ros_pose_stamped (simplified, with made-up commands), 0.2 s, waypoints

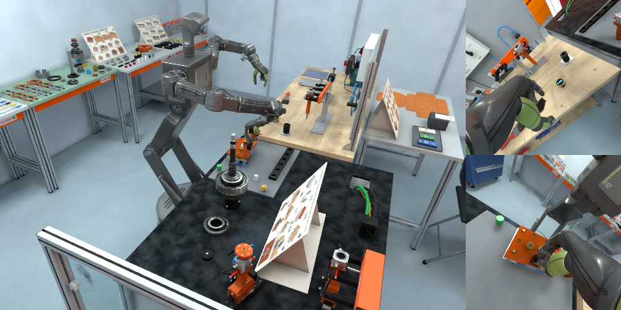R 474 -187 983, 0 -5 -100, -100 7 0, 0, tips 15 42 122, 23 54 124, 6 52 122, -10 40 60, -21 40 54. L 316 398 1067, 0 0 -100, -99 17 0, 34, tips 15 -13 124, 15 -80 125, 6 -43 74, -10 -40 66, -21 -39 60. Base. Camera 940 -1587 1834, -31 78 -54, 92 39 3
right_pose: {position: {x: 0.4739, y: -0.1868, z: 0.9832}, orientation: {x: 0.680, y: -0.732, z: 0.019, w: 0.020}}
right_gripper: {position: 0.0000}
right_thumb: {thumb_x: 0.0151, thumb_y: 0.0421, thumb_z: 0.1225}
right_index: {index_x: 0.0229, index_y: 0.0541, index_z: 0.1242}
right_middle: {middle_x: 0.0058, middle_y: 0.0520, middle_z: 0.1225}
right_ring: {ring_x: -0.0096, ring_y: 0.0397, ring_z: 0.0597}
right_little: {little_x: -0.0210, little_y: 0.0399, little_z: 0.0541}
left_pose: {position: {x: 0.3157, y: 0.3982, z: 1.0666}, orientation: {x: 0.644, y: -0.765, z: 0.002, w: 0.001}}
left_gripper: {position: 0.0336}
left_thumb: {thumb_x: 0.0153, thumb_y: -0.0133, thumb_z: 0.1243}
left_index: {index_x: 0.0154, index_y: -0.0803, index_z: 0.1254}
left_middle: {middle_x: 0.0062, middle_y: -0.0434, middle_z: 0.0744}
left_ring: {ring_x: -0.0097, ring_y: -0.0402, ring_z: 0.0660}
left_little: {little_x: -0.0214, little_y: -0.0388, little_z: 0.0595}
base: {forward: 0.0000, left: 0.0000, turn_left: 0.000}

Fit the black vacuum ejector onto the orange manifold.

right_pose: {position: {x: 0.4895, y: -0.2236, z: 0.9832}, orientation: {x: 0.571, y: -0.821, z: 0.014, w: 0.018}}
right_gripper: {position: 0.0205}
right_thumb: {thumb_x: 0.0151, thumb_y: 0.0276, thumb_z: 0.1235}
right_index: {index_x: 0.0239, index_y: 0.0683, index_z: 0.1252}
right_middle: {middle_x: 0.0063, middle_y: 0.0654, middle_z: 0.1239}
right_ring: {ring_x: -0.0096, ring_y: 0.0397, ring_z: 0.0617}
right_little: {little_x: -0.0212, little_y: 0.0394, little_z: 0.0566}
left_pose: {position: {x: 0.3169, y: 0.3969, z: 1.0670}, orientation: {x: 0.643, y: -0.765, z: 0.005, w: 0.004}}
left_gripper: {position: 0.0330}
left_thumb: {thumb_x: 0.0158, thumb_y: -0.0135, thumb_z: 0.1243}
left_index: {index_x: 0.0160, index_y: -0.0798, index_z: 0.1248}
left_middle: {middle_x: 0.0062, middle_y: -0.0436, middle_z: 0.0748}
left_ring: {ring_x: -0.0098, ring_y: -0.0405, ring_z: 0.0661}
left_little: {little_x: -0.0211, little_y: -0.0388, little_z: 0.0584}
base: {forward: -0.0001, left: 0.0001, turn_left: 0.001}
